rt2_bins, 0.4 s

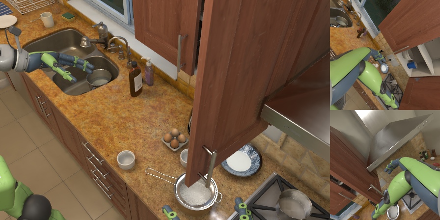R 309 -307 1686, 60 70 -38, 77 -64 3, 118, tips 15 -28 141, 23 110 144, 6 110 144. L 362 221 1657, 51 -80 -31, -67 -60 44, 118, tips 15 27 141, 23 -110 144, 6 -110 144. Camera 79 -444 2233, 47 50 -73, 74 -67 1

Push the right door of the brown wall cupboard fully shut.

0 140 135 126 131 118 135 0 128 128 128 128 128 128 128 128 128 128 128 128 128 128 128 0 128 128 128 128 128 128 128 128 128
